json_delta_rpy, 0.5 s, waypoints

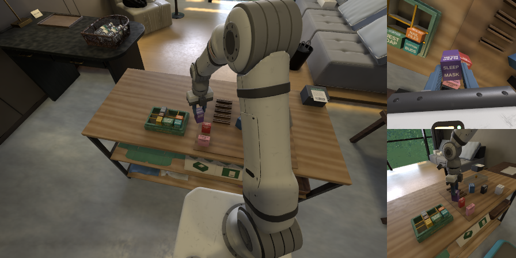R 524 235 162, -1 0 -100, 49 -87 0, 36. Base. Camera -5 163 770, 56 11 -82, 19 -98 0

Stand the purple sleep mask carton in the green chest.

{"arm": {"position": {"x": 47.3, "y": 106.8, "z": -11.2}, "rotation": {"roll": 0.0, "pitch": -0.4, "yaw": -30.1}, "grip": 0.31}, "base": {"forward": -0.1, "left": 0.0, "turn_left": 0.0}}
